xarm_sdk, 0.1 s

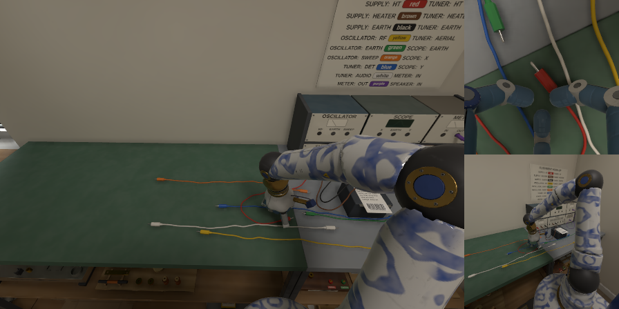R 446 -7 28, 12 -25 -96, -54 79 -28, 19, tips 0 -17 132, 15 9 132, -14 9 132. Base. Head 1 39. Camera 26 153 620, 78 2 -63, 2 -100 0
arm.set_servo_cartesian([445.9, -7.4, 27.8, -163.9, -2.3, -146.5])
arm.set_gripper_position(112)
arm.move_thumb(0.0, -17.4, 132.4)
arm.move_index(15.2, 9.1, 132.2)
arm.move_middle(-14.4, 9.0, 132.3)
base.move(0.0, 0.0, 0.0)
head.move(1.1, 39.0)

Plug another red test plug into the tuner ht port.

arm.set_servo_cartesian([445.4, -11.6, 27.2, -170.9, -1.7, -141.2])
arm.set_gripper_position(111)
arm.move_index(15.8, 9.7, 132.5)
arm.move_middle(-14.8, 9.0, 132.3)
head.move(1.1, 39.1)
